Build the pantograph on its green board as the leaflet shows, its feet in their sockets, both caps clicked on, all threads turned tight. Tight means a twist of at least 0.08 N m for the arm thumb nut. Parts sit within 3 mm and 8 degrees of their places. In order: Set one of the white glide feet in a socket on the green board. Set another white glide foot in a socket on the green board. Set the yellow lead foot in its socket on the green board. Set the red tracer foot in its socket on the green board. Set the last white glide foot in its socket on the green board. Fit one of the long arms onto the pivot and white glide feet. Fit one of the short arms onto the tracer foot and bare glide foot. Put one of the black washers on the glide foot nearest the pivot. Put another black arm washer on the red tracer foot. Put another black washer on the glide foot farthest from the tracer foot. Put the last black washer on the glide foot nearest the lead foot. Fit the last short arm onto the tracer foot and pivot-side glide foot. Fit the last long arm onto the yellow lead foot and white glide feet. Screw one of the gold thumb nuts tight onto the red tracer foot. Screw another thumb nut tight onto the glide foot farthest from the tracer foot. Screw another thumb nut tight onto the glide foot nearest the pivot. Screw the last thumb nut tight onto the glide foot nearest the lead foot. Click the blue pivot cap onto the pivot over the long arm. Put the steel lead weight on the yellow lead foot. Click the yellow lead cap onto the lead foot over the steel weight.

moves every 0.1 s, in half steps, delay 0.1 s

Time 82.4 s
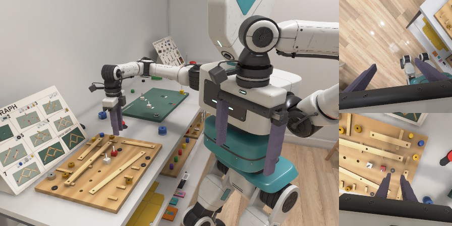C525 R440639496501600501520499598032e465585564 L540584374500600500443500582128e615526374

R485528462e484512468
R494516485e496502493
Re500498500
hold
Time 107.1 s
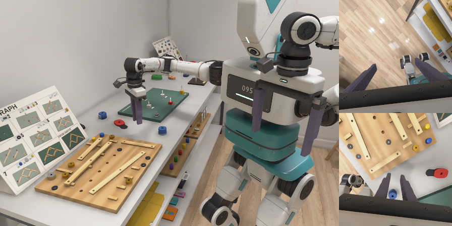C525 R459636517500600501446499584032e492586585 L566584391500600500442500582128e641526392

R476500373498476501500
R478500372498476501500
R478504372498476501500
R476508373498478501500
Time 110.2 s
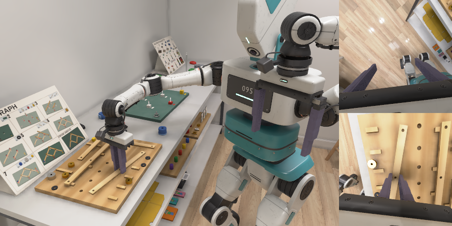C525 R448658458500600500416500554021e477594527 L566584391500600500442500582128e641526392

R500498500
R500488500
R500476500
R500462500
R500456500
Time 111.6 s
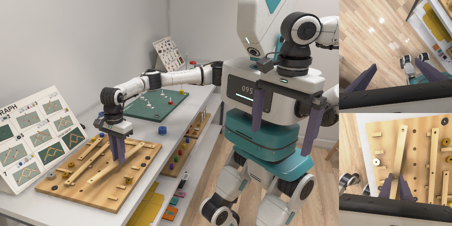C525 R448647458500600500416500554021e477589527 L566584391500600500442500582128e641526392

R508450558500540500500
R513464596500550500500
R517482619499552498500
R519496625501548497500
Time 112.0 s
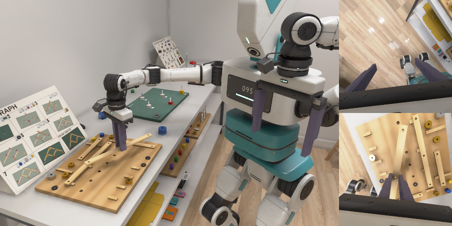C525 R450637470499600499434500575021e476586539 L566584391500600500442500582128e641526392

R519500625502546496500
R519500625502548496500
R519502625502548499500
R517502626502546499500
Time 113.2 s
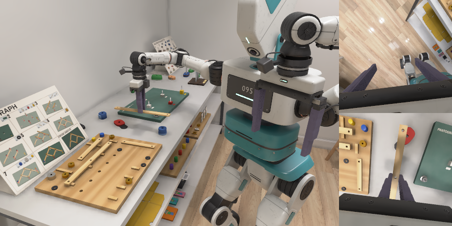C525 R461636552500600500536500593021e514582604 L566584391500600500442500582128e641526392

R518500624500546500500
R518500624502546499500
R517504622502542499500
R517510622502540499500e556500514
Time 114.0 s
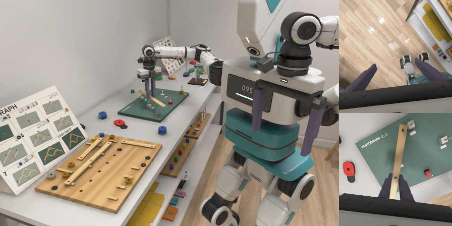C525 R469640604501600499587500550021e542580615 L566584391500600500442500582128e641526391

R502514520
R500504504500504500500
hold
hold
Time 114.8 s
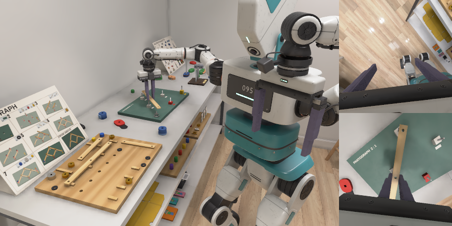C525 R466646611501600499592500538021e541580614 L566584391500600500442500582128e641526391

R497502502501500502500
hold
R500500500
hold
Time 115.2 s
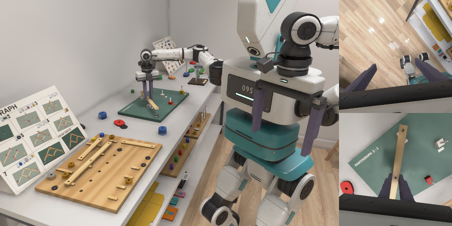C525 R464647612500600500592500538021e539580614 L566584391500600500442500582128e641526391

hold
R500502500
R498504501
R498506501
R500510500
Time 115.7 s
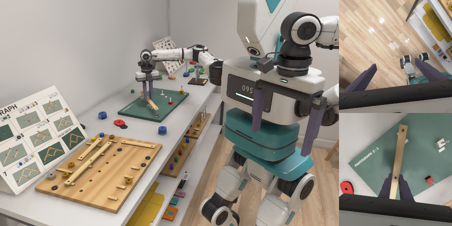C525 R464647612500600500592500538021e539580614 L566584391500600500442500582128e641526391

R500512500
R500510500
R500510500
R500512500e503510501
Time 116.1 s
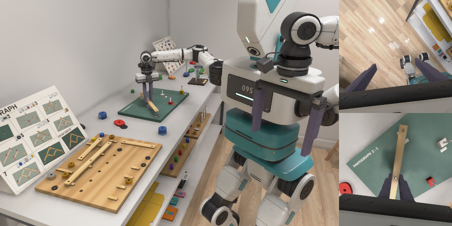C525 R464650612500600500592500538021e539580614 L566584391500600500442500582128e641526391

R500512500
R500510500
R500510500
R500510500
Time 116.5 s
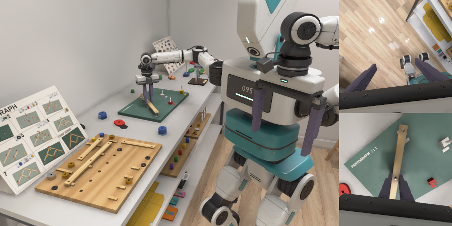C525 R464652612500600500592500538021e539581614 L566584391500600500442500582128e641526392

R500512500
R500512500
R500508500
hold
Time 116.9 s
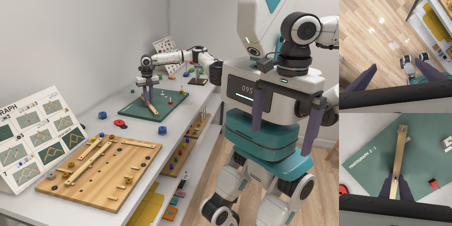C525 R464655612500600500592500538021e539581614 L566584391500600500442500582128e641526392

hold
R500502500500500500511
hold
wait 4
R500494500
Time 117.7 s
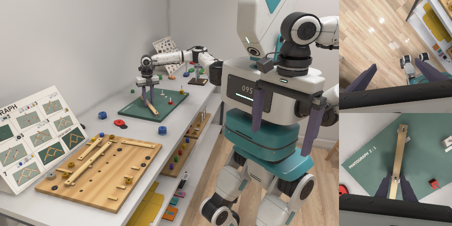C525 R464655612500600500592500538032e539581614 L566584391500600500442500582128e641526392

R500472500
R500444496500498500500
R499422478500488500500
R498418453500476500500e487500498
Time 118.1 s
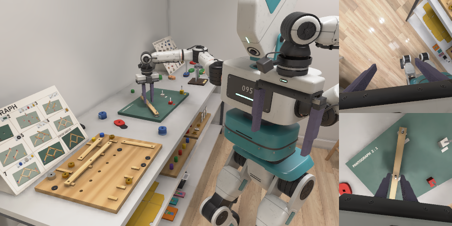C525 R464648612500600500592500539032e539580614 L566584391500600500442500582128e641526392

R497446414500472500500
R495478383500472500500
R496496369501472497500
R495500367499474498500
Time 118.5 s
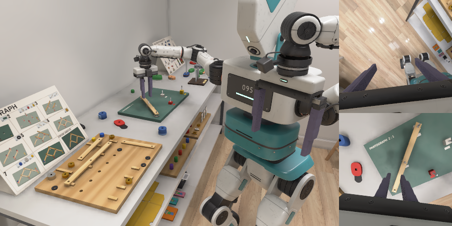C525 R463636594499600500583501556032e535580613 L566584391500600500442500582128e641526391

R495502367499474498500e441510481
R496502369499472498500e429512472
R494500370497472499500e426512467
R494500370498474501500
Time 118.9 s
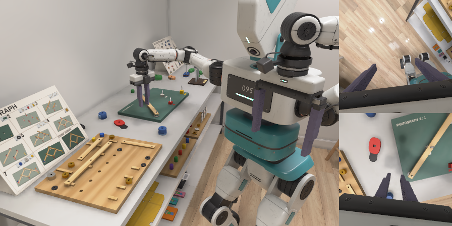C525 R462636565500600501570499572032e522581609 L566584391500600500442500582128e641526392

R496500369498474501500
R496502369499474498500
R494506370499474498500
R494514372498476501500
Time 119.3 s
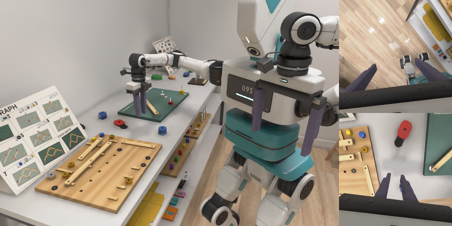C525 R461636536500600501554499584032e503584596 L566584391500600500442500582128e641526392

R496528380498474501500
R498542395498474501500e448514426
R499544429498478501500e469510451
R497534463498484501500
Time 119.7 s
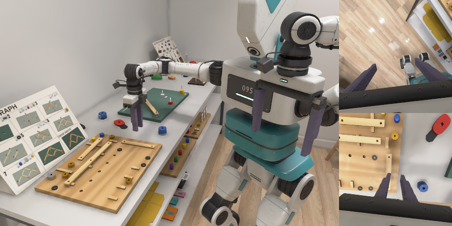C525 R460642510500600501537499593032e488588578 L566584391500600500442500582128e641526392

R498520485
hold
hold
hold
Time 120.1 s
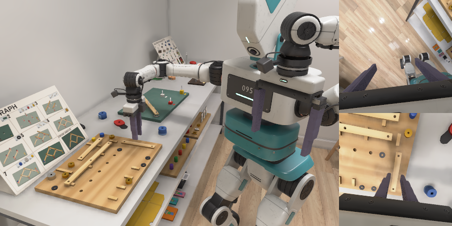C525 R460647505500600500530500595032e485589575 L566584391500600500442500582128e641526392

hold
hold
R499500503
hold
hold
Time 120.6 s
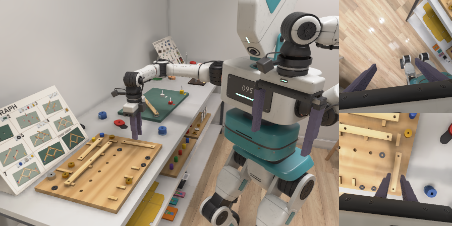C525 R460647505500600500530500595032e486589575 L566584391500600500442500582128e641526391

R500502500
R500516500
R502532499
R500540500
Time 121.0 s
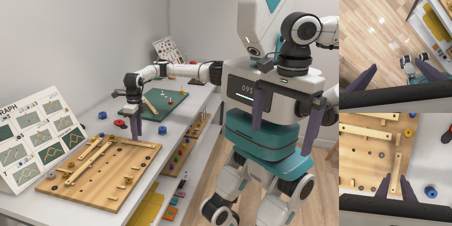C525 R460650505500600500530500595032e486589575 L566584391500600500442500582128e641526391

R500542500
R500534500
R500520500
R500508500
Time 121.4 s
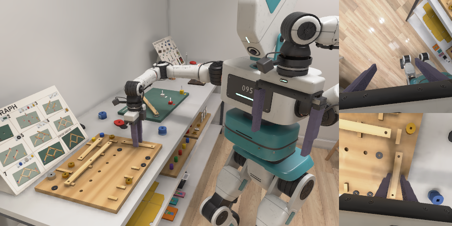C525 R460657505500600500530500595032e486592575 L566584391500600500442500582128e641526391

hold
hold
R500500500500500500468
hold
hold
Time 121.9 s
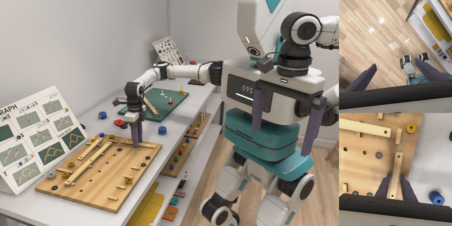C525 R460658505500600500530500595031e486592576 L566584391500600500442500582128e641526392

hold
R500498500
R500490500
R500476500
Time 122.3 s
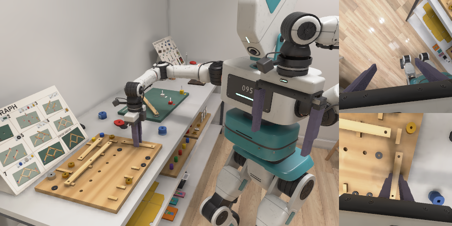C525 R460658505500600500530500595021e486592576 L566584391500600500442500582128e641526392

R500462500
R500456500
R500462500
R500474500
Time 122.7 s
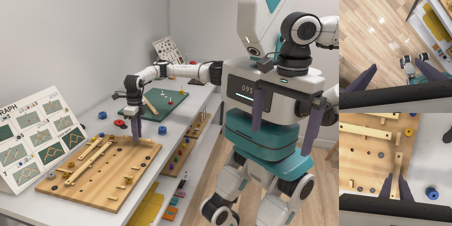C525 R460650505500600500530500595021e486590576 L566584391500600500442500582128e641526392

R500486500
hold
hold
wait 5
R501474506500506500500
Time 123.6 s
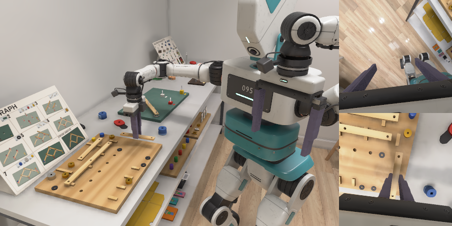C525 R460647505500600500530500595021e486589575 L566584391500600500442500582128e641526392

R502448520500512500500
R506448559500516500500
R509464596500522500500
R511480616499522498500
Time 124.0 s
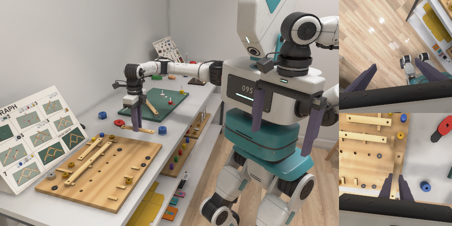C525 R461639511500600500537500593021e488587580 L566584391500600500442500582128e641526391

R512494622501520497500
R512500622502520499500
R513500624502520499500
R516500625502520499500e590488561
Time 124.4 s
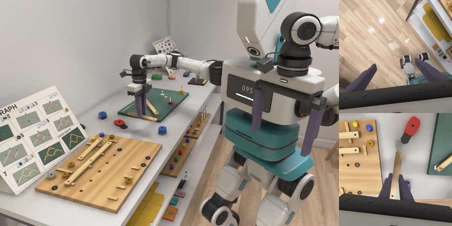C525 R463637538500600499552501585021e505583599 L566584391500600500442500582128e641526391

R519500623502520499500e592492551
R523500621502520499500e591494542
R526500621502520499500
R529500619502520499500
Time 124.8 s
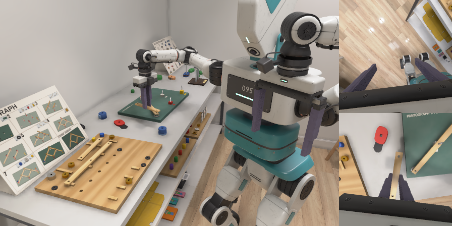C525 R467637565500600499565500576021e526581610 L566584391500600500442500582128e641526391

R535500618503520501500
R540500618501522502500e584500514
R543500616500522500500e578502508
R548500613502520499500e571500503
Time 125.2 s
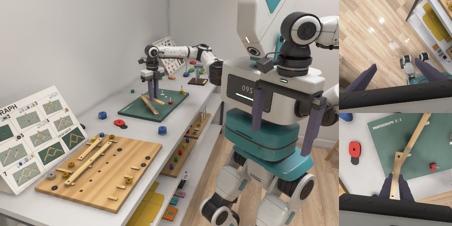C525 R475636591500600500576501565021e546580615 L566584391500600500442500582128e641526391

R553500613502520499500e569500500
R555502612502520499500e561502497
R552508611502518499500
R546518605502518499500
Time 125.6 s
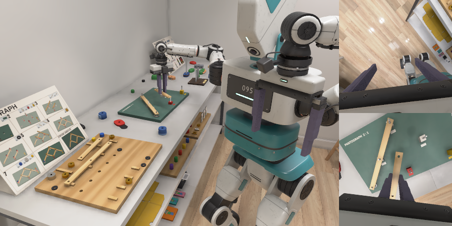C525 R486637616500600499585500553021e561580615 L566584391500600500442500582128e641526391

R540528594502520499500
R527530567503516501500
R516526539503512501500e511512499
R505516518e504514500
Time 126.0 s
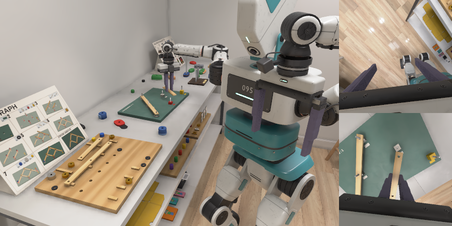C525 R495642636500600499591500541021e567580614 L566584391500600500442500582128e641526391

Re500506500
hold
hold
hold
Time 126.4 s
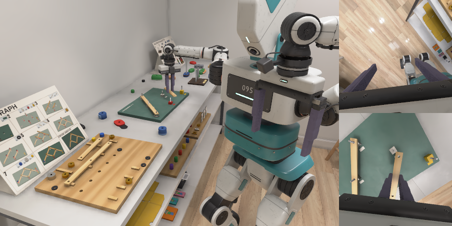C525 R496644638500600500592500538021e567582614 L566584391500600500442500582128e641526391

hold
R481506506
R463514512
R467514510
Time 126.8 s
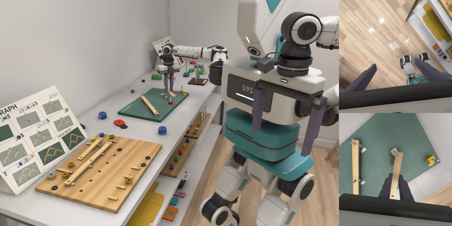C525 R493645639500600500592500538021e565582615 L567584391500600500442500582128e641526391

R482508505
hold
hold
hold
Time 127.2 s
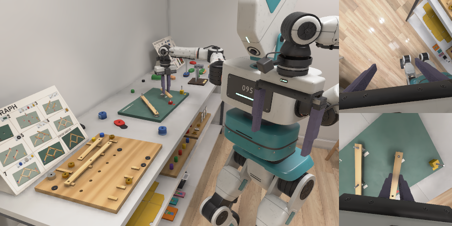C525 R490647640500600500592500538021e560582615 L566584391500600500442500582128e641526391

hold
R500502500
R500506500
R500510500
R500510500
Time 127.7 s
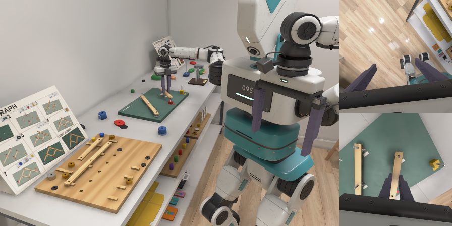C525 R489648640500600500592500538021e560582615 L566584391500600500442500582128e641526391

R500510500
R500512500
R500512500
R500510500
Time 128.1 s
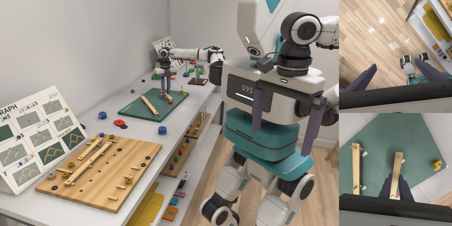C525 R490650640500600500592500538021e560583615 L566584391500600500442500582128e641526391

R500510500
R500512500
R500512500
R500510500
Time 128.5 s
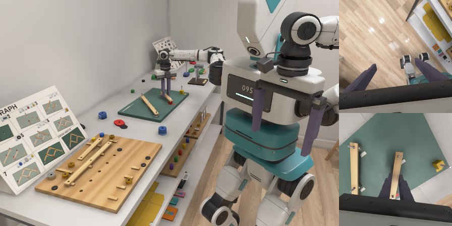C525 R490653640500600500592500538021e560584615 L566584391500600500442500582128e641526391

R500510500
R500510500
hold
hold
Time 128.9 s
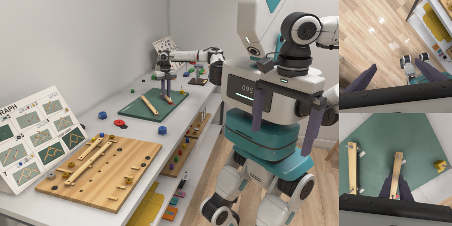C525 R489654640500600500592500538021e560584615 L566584391500600500442500582128e641526391

R500504500500500500511
hold
hold
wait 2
R502482499e504502500
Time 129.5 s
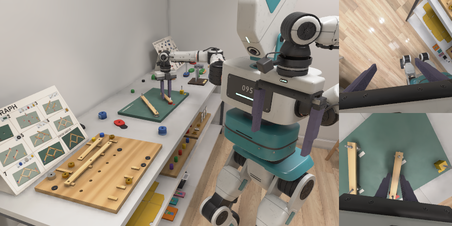C525 R489655640500600500592500538032e560584615 L566584391500600500442500582128e641526391

R502458499
R496434489500492500500
R489414472500480500500
R480428440500472500500e487482501
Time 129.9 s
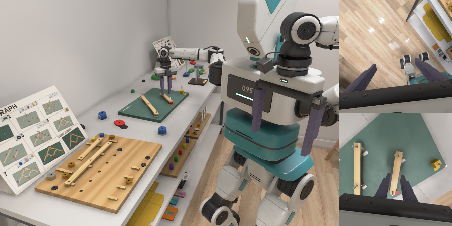C525 R489646639500600500591500540032e561582615 L566584391500600500442500582128e641526392

R468464403499468498500e482496501
R459490383499468498500e469500502
R455498376499468498500e462498501
R456500375498470501500e452502500
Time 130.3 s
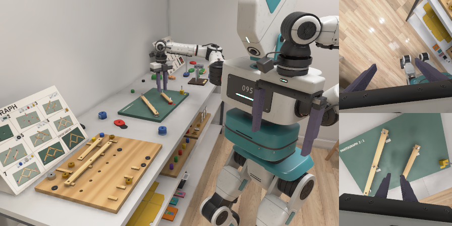C525 R483636620500600501580499560032e557580615 L566584391500600500442500582128e641526392

R457500377498470501500e446504499
R460500378498470501500e433506495
R462502374497470499500
R467502374497470499500
